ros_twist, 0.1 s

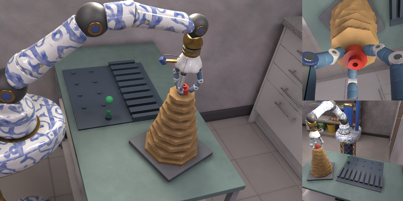R 632 -93 324, 1 0 -100, 76 65 1, 36, tips 0 -23 146, 25 14 146, -23 13 147. Base. Camera 43 -947 1091, 37 68 -63, 91 -39 11

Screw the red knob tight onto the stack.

twist: {linear: {x: -0.002, y: 0.006, z: -0.001}, angular: {x: 0.00, y: 0.04, z: -2.04}}
gripper: {position: 0.021}
thumb: {thumb_x: 0.000, thumb_y: 0.000, thumb_z: 0.000}
index: {index_x: 0.000, index_y: 0.000, index_z: 0.000}
middle: {middle_x: 0.000, middle_y: 0.000, middle_z: 0.000}
cmd_vel: {linear: {x: 0.000, y: 0.000}, angular: {z: 0.00}}
